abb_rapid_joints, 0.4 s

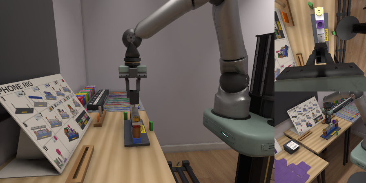R joints -35 22 -38 107 15 57 80, 509 31 988, 0 0 -100, -100 0 0, 30. Torso joints 485. Base. Camera 548 654 1129, -9 -98 -20, -100 9 -1
MoveAbsJ [-34.6,21.6,-37.8,106.6,15.4,57.1,80.2], vmax, fine, tool0;
g_MoveTo 29.5;
Set_torso [484.9];
Set_base [0.0,0.0,0.0];

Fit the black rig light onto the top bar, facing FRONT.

MoveAbsJ [-35.9,24.0,-35.9,109.1,17.5,52.6,81.5], vmax, fine, tool0;
g_MoveTo 0.4;
Set_base [0.0,0.1,0.0];
